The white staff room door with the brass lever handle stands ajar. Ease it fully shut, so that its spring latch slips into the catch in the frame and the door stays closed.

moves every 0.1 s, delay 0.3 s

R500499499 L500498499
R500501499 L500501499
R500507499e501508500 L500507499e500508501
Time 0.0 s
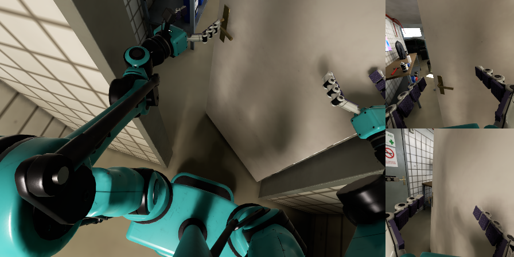C567 R597597328490507599599508510116e520549221 L509604387565507576576487436116e463543254

R499516499e500517500 L499516499e500517501
R499526499e502524501 L499526499e500525503
R499531498e504527502 L499531498e500528505
R500531498e504527502 L500531498e500528505
R500529499e503527501 L500529499e500528503
R500527499e501527500 L500527499e500528501
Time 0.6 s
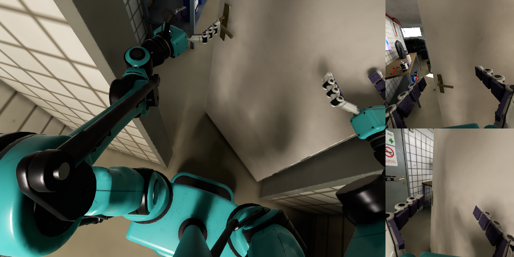C567 R597597328489507599599508510116e520549222 L509605387565507576576487436116e463543255

R499526499e500528500 L499526499e500528500
R499525499e499529499 L499525499e500528498
R499520499e495530497 L499520499e500529493
R500512499e496522498 L500512499e500521493
hold
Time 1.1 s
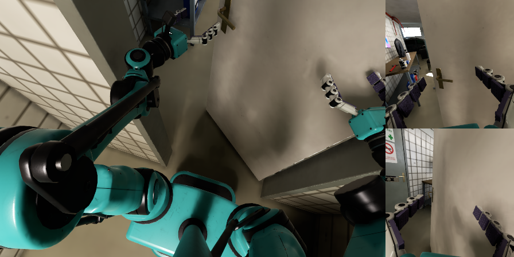C567 R597598328490507599599508510116e521548222 L509606387565507576576487436116e463543256

hold
hold
hold
R495503498499498499500 L505501500502501504500
R489507496497496499500 L511503502503502508500
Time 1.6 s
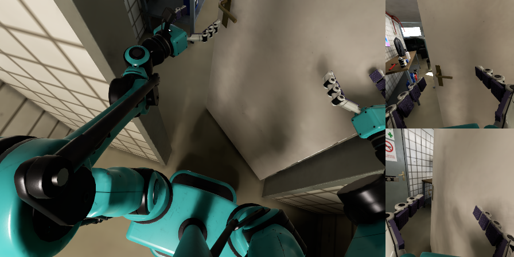C567 R598596328489507599599508510116e520549221 L509604387565507576576487436116e463543254

R479515493494493497500 L519507505506504514500
R470523491490490496500 L524509508508505518500
R464529488488487495500 L525511510509506521500
R461531485486485494500 L525511511509506523500
R460532481486484494500 L523511512509507524500
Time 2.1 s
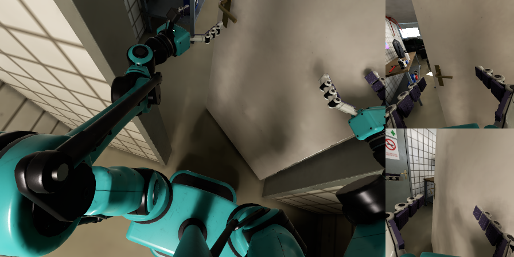C567 R595599327486510599599508513116e519549221 L512605388566509575575494435116e463543256

R461533478486484494500 L521511513509507524500
R462533476486484494500 L518512515509507524500
R463533474485484495500 L515512516510506523500
R465532472485483495500 L513512517510506523500
R467531469485483494500 L511512517510506523500
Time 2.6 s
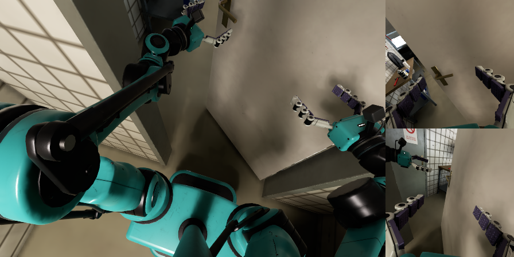C567 R580611322470528591595504530116e515551218 L521610393567521571567525430116e463543262

R470529468486484494500 L510512517509507524500
R473527468486485494500 L508512518509507524460
R478522473489488496500 L506511518509506524460
R484515479491491497500 L505511519509506524460
R491508487 L505511519509506524460
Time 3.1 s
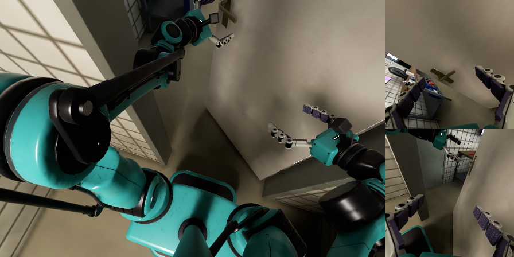C567 R566624311455547576587504549116e511554215 L527616400565532569548553430116e465543270

R496503493497497499500 L504511519510506524473
L503511519510506523500
L502511519510506523500
L501511519509506523500
L501510519509506524500
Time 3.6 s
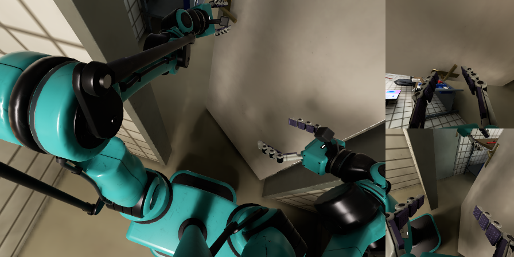C567 R560631304449557564581507558116e509556213 L529621408558544568520573435055e467544277

L501510518509506524500
L501509517510507524500
L501509517510507524500
L502509516510506524500
L503509516510506523500
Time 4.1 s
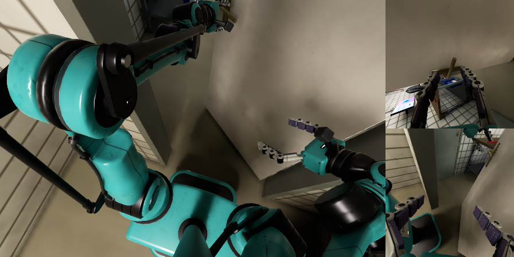C567 R560631304449558564581507559116e510555213 L530626416548552570489583445054e470545283

L504509515509506523500
L503507512508505520500
L503505508506504516500
L501502505504502510500
hold
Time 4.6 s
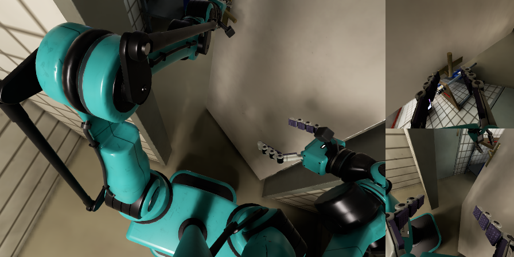C567 R560631304449558564581507559116e509555213 L531630423537556574458581459054e474547289

L500499500
hold
hold
hold
hold
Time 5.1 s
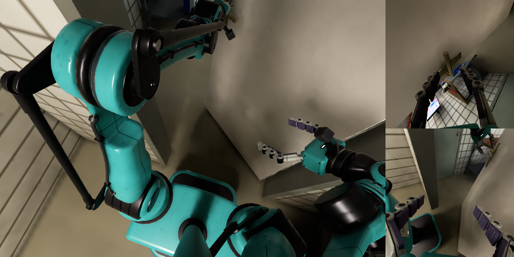C567 R560631303449557564581507559116e509555213 L532632425531557576445576465054e476548292

hold
R499498498 L499497498
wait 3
R499498499
L500498499
hold
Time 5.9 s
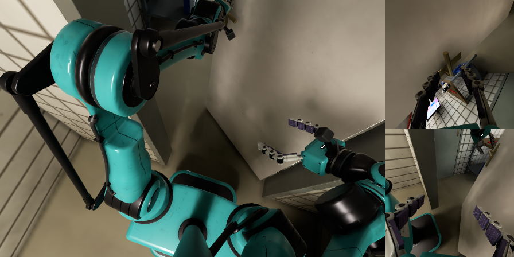C567 R560631303449557564581507559116e509556212 L532632425531557576445576465054e476548292

L500499501
L505506510
L510515522500501500500
L516524533
L518528538
L515525534
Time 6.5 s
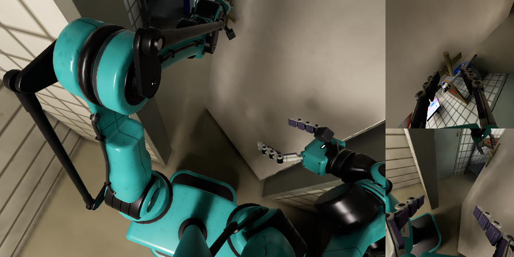C567 R560630303449557564581507559116e509556212 L533633427531557576445576465054e476549293

L511518525
L506510513
hold
L501500501
L500499500500500500460
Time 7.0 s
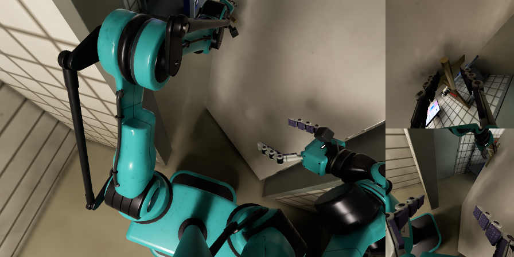C567 R560630303449558564581507559116e508556212 L539643439532558575445576465054e482557306

L500498500500500500460
L499498499500500500460
L499498499501500500460
hold
hold
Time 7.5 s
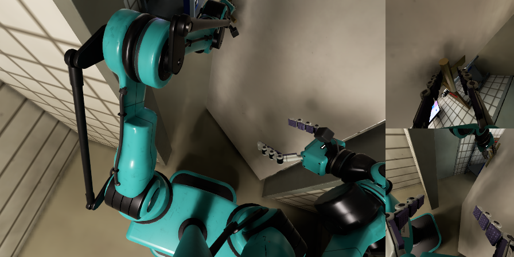C567 R560630303449557564581507559116e509556212 L539644441532558575445576465028e483558309

L500498499500500500500
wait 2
L493498493500499500500
L486498487500497500500
L476498477500494500500
L467498469500492500500
L461498461500491500500
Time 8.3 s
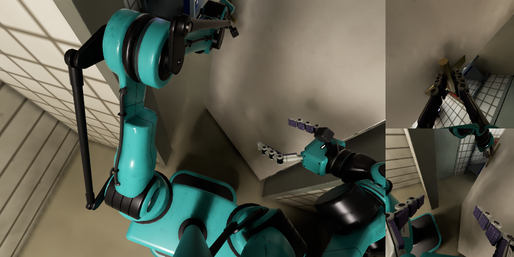C567 R560630303449557564581507559116e509556212 L539644440532557576445576466014e483558308

L457498455500490500500
L457498452500489500500
L457498449500489500500
L459498448500489500500
L460498447500489500500
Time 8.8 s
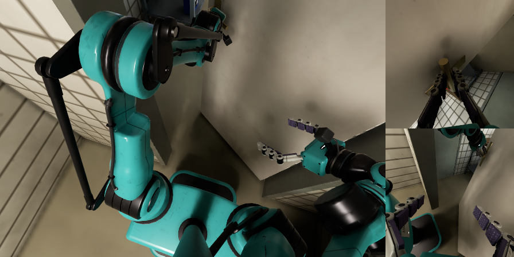C567 R560630303449557564581507559116e508556212 L527644429524557578449576460014e478552299

L462498445500489500500
L464498444500489500500
L466498443500489500500
L468498442500489500500
L470498442500489500500
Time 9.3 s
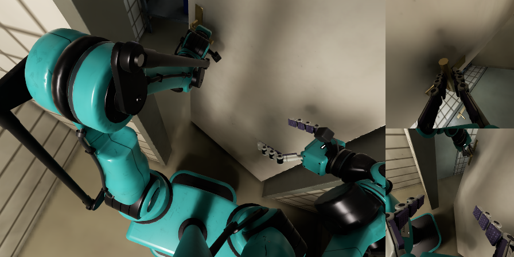C567 R560630303449557564581507559116e509556212 L510644409511557581456576452014e472546283

L471498441500489500500
L473498440500489500500
L475498439500489500500
L477498438500489500500
L480498438500489501500
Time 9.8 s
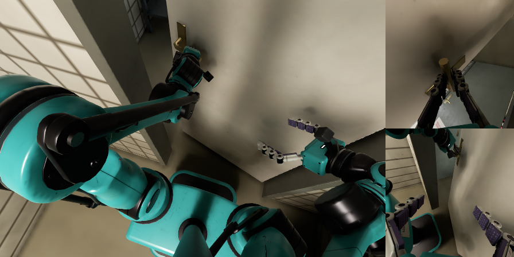C567 R560630303449558564581507559116e509556212 L497644386498557582464576446014e465543265

L482499441501490501500
L485499444501491500500
L488499451501492500500
L491499458500493500500
L494499467500494500500
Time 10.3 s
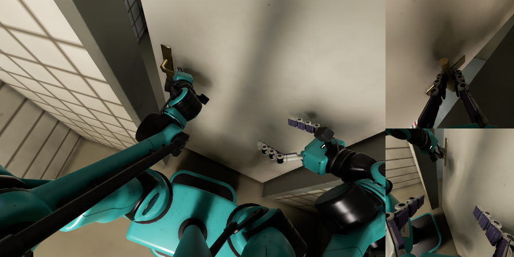C567 R560630303449558564581507559116e510556212 L488644361485558580473576441014e451546245

L496499475500496500500
L497499483500497500500
L498499489
hold
L499499492
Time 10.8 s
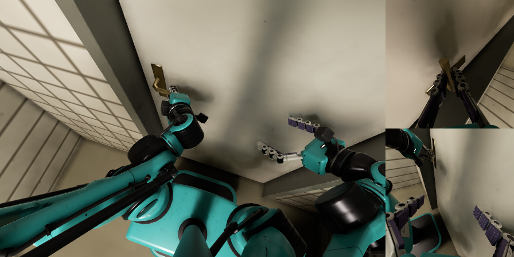C567 R560630304449557564581507559116e510556213 L484644344477557579480576439014e434552238

hold
L499499493
hold
hold
L500499495500499500539
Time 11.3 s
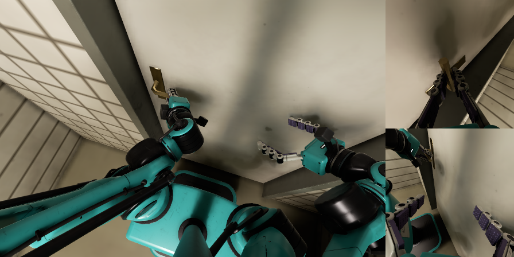C567 R560631303449558564581507559116e509556212 L483644342476557579480577439014e431554236

L501499498
hold
L501499497
L503495491499499500500
L505489484
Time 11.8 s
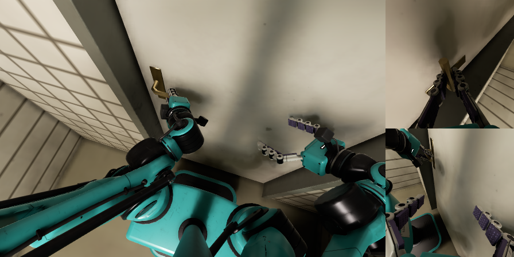C567 R560630303449558564581507559116e509556212 L483644342476557579480577439014e431554236

L509481474
L510475468
L512472463
L512470462
R500499499 L510473466
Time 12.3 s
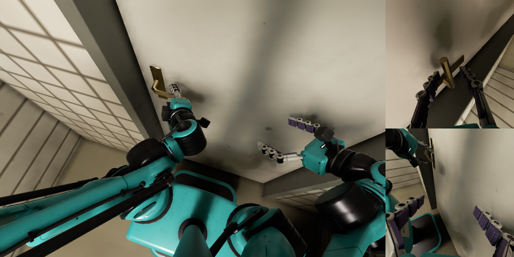C567 R560630304449557564581507559116e509556213 L485641339475557578481576438054e425556237

L508478473
L505486482
hold
L502496496
hold
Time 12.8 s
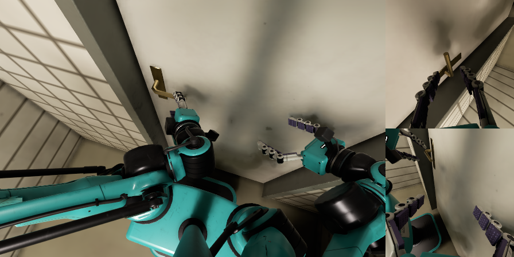C567 R560630304449557564581507559116e510556213 L489632326476558578481576438053e407566248

hold
hold
hold
hold
hold
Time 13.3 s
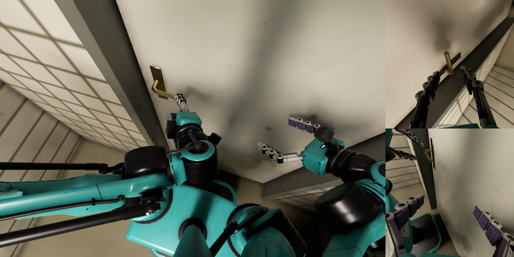C567 R560630304449557564581507559116e509556213 L490629323475557578481576438053e406566251

L501499500
hold
hold
hold
hold
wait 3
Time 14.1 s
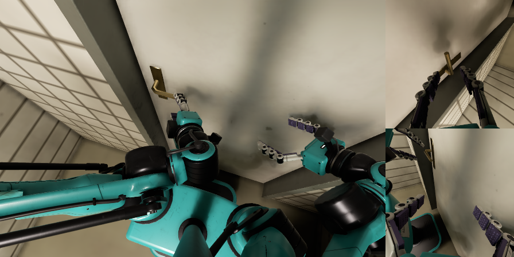C567 R560630304449557564581507559116e509556213 L490630323475557578481576438053e406566251

hold
hold
hold
hold
hold
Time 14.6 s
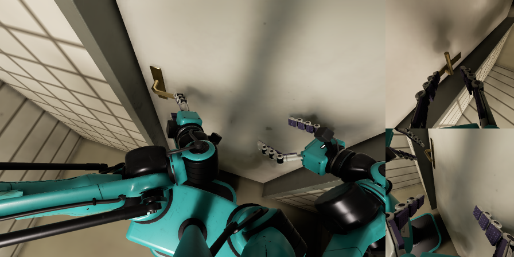C567 R560630304449557564581507559116e509556213 L490630323475557578481576438053e406566251

hold
hold
hold
hold
hold
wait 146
done
